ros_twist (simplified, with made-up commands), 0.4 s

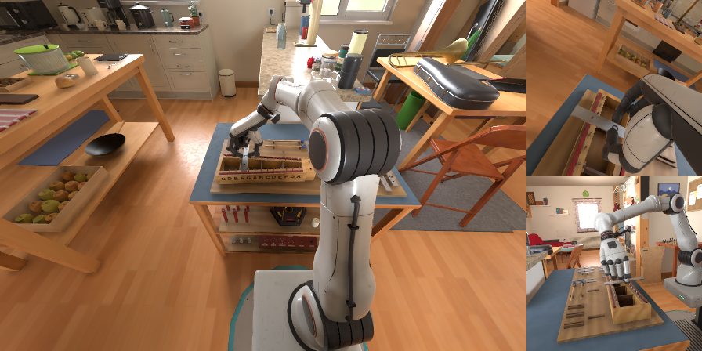R 571 232 851, -17 0 -99, 6 100 -1, 6, tips 25 47 155, 26 84 157, 9 64 89, -15 61 79, -31 59 72. Base. Head 0 48. Camera 20 157 1349, 67 0 -74, 0 -100 0

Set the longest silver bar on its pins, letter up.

twist: {linear: {x: 0.008, y: 0.197, z: -0.039}, angular: {x: 0.00, y: 0.00, z: 0.00}}
gripper: {position: 0.000}
thumb: {thumb_x: 0.000, thumb_y: 0.000, thumb_z: 0.000}
index: {index_x: 0.000, index_y: 0.000, index_z: 0.000}
middle: {middle_x: 0.000, middle_y: 0.000, middle_z: 0.000}
ring: {ring_x: 0.000, ring_y: 0.000, ring_z: 0.000}
little: {little_x: 0.000, little_y: 0.000, little_z: 0.000}
cmd_vel: {linear: {x: 0.000, y: 0.000}, angular: {z: 0.000}}
head: {pan: 0.00, tilt: 0.00}
